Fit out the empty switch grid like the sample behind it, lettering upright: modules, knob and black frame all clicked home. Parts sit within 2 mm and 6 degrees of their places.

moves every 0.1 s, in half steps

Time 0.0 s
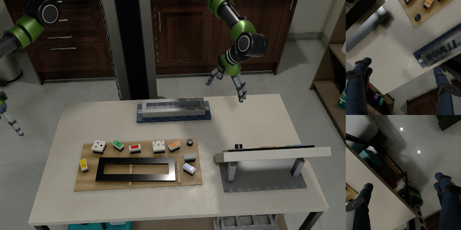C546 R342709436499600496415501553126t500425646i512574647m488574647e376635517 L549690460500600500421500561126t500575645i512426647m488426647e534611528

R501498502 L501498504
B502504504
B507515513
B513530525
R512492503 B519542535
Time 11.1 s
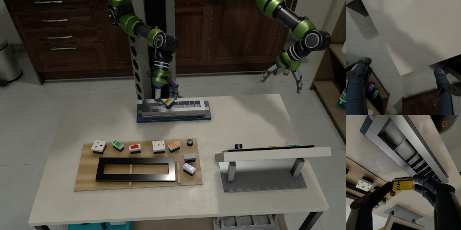C546 R496715474518598489554499584040t500471644i512528646m488528646e441663563 L612705485500600500410500544126t500575645i512426647m488426647e583626547

R562500541519410550500
R561504542518418551500
R557508540515426548500
R544512533511446539500
R529514523509464526500
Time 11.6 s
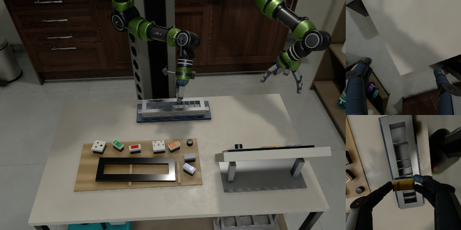C546 R507717482484599501502499600040t500471644i512528646m488528646e448664553 L612705485500600500410500544126t500575645i512426647m488426647e583626548

R515516514505482514500
R505516506
R501514504500498500500
R500510503
hold
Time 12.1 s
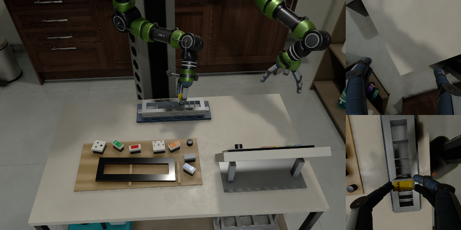C546 R508720483480598501497498600040t500471644i512528646m488528646e449664552 L612705485500600500410500544126t500575645i512426647m488426647e583626548

hold
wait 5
R497500500
hold
hold
hold
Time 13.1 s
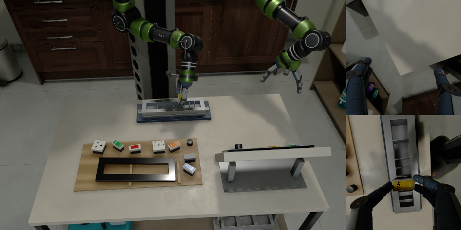C546 R508720483480598501497498600040t500471644i512528646m488528646e449664552 L612705485500600500410500544126t500575645i512426647m488426647e583626548

R500510503498500501500
R501520504497500500500
R501528504
R500528503497500500500
R500528503
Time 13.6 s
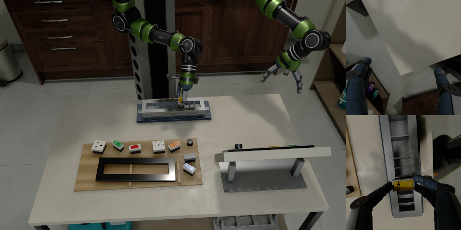C546 R508725483480598500497499600040t500472644i512529646m488529646e449664552 L612705485500600500410500544126t500575645i512426647m488426647e583626548

R498524501
R498522501t500520494i500479494m500480494
Rt500521494i500480495m500481495
hold
hold
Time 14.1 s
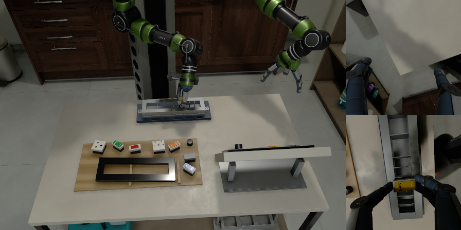C546 R508726483480598499497501600040t500474643i512531647m488530647e449664552 L612705485500600500410500544126t500575645i512426647m488426647e583625547

hold
hold
R498504501
R498496501500500500500
R498492501
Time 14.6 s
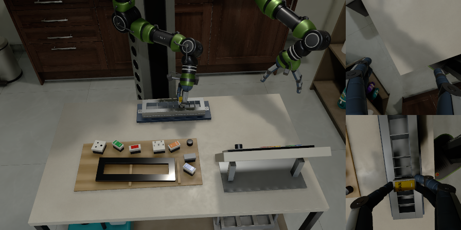C546 R508726483480598499497501600040t500473644i512531647m488530647e449664552 L612705485500600500410500544126t500575645i512426647m488426647e583625547

R498488501
R498486501
R498486501
R498490504t500522493i500481495
R500492503
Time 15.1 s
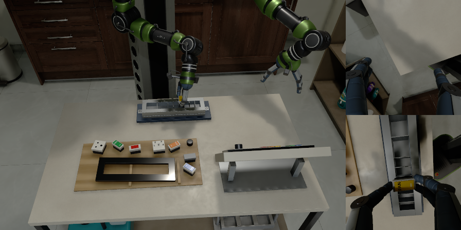C546 R508723483480598499497501600040t500473644i512530647m488529647e449664552 L612705485500600500410500544126t500575645i512426647m488426647e583626548

hold
hold
R498498501
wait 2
R500500503504502502500
R500502503505502504500
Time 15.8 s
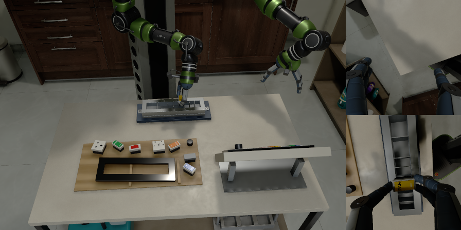C546 R508723483480598499497500600040t500473644i512530647m488529647e449664552 L612705485500600500410500544126t500575645i512426647m488426647e583626548

R500504503505502504500
R500506503
R500510503
R498512501
R498518501
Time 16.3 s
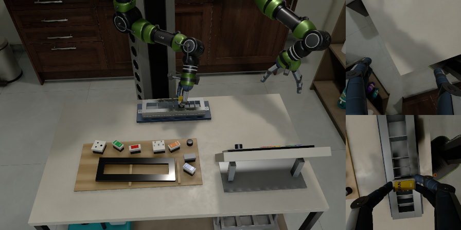C546 R508725484478598502498498600040t500473644i512530647m488529647e450664551 L612705485500600500410500544126t500575645i512426647m488426647e583626548

R498520501
R498516501
R498510501
hold
hold
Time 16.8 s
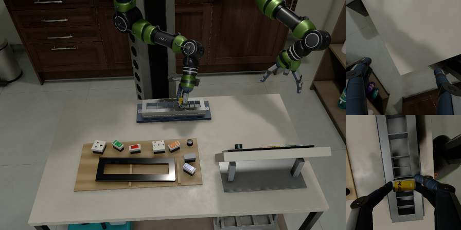C546 R509727484479598502498498600040t500473644i512530647m488529647e450664551 L612705485500600500410500544126t500575645i512426647m488426647e583626547

R497502502t500517495i500485497m500486497
R497498502t500506498i500495499m500495499
Rt500499500i500501500m500501500
R498496501t500498500i500502500m500502500
R498482501t500497500i500503500m500503500
R498468504t500496500i500504500m500504500
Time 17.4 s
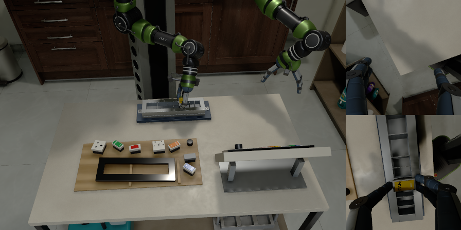C546 R509726484478598502498498600046t500470644i512533647m488532647e450664551 L612705485500600500410500544126t500575645i512426647m488426647e583626548

R499454508507500500500t500494501i500505500m500505500
R497450517514500499500t500494501i500503500
R496462535520500500500m500502500
R494480549523500501500
R495498548520500500500
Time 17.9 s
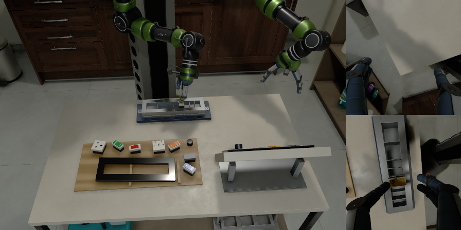C546 R508718489478597511498488599056t500463645i512536647m488536647e450664551 L612705485500600500410500544126t500575645i512426647m488426647e583626548

R495508534
R497514517
R498520507
R498524501
R496528501
